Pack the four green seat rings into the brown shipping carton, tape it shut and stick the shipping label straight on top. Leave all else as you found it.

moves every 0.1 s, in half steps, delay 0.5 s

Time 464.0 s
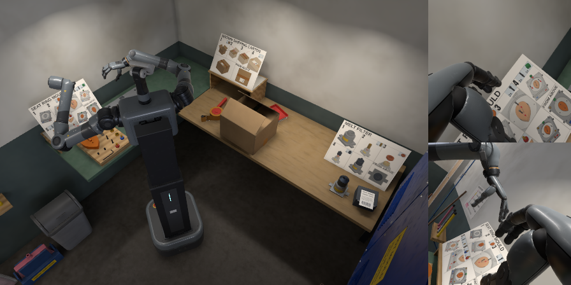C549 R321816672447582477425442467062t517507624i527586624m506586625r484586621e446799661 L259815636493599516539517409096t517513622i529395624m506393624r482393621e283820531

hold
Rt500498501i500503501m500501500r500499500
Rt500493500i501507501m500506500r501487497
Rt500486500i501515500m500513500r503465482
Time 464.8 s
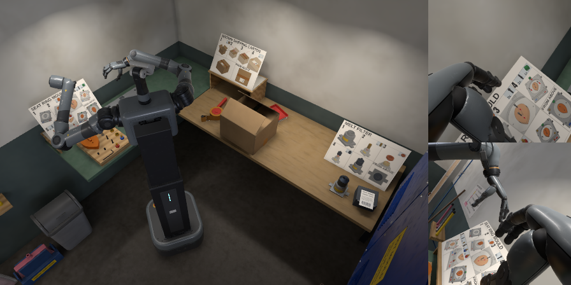C549 R322816672447582478424443469063t517507624i527587625m506586625r484586621e446799661 L260815638493599516538517409096t517513622i529395624m506393624r482393621e282820532

Rr500500495
Rr500500498
R502500504
R510500517502502502500
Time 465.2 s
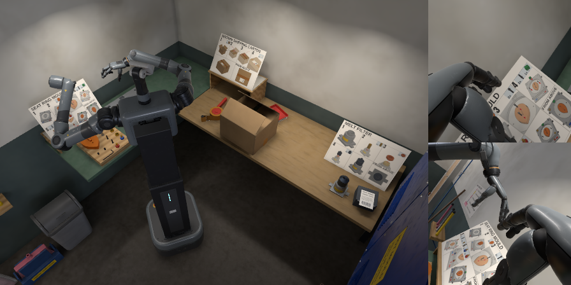C549 R322816672447582478424443469094t517492623i529603625m506601625r487545593e446799661 L260815638493599516538517409096t517513622i529395624m506393624r482393621e282820532

R522500537504506504500e514522498
R536502558504510504500e521536494
R552508578506514505500e527540493
R573518599507518505500e535548490
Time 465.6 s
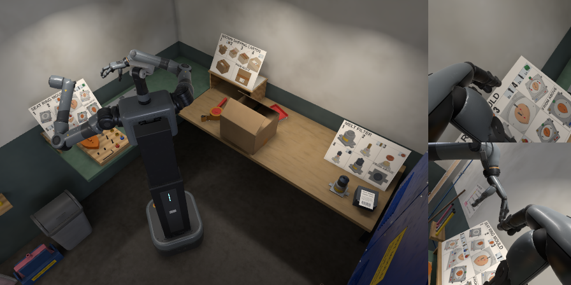C549 R322816672447582478424443469096t516487622i529602625m506607624r487540567e446799661 L260815638493599516538517409096t517513622i529395624m506393624r482393621e282820532

R597530618508522503500e542558483
R622546631508528499500e547562477
R654566636507532495500e554564470
R686586634505536491500e558566464
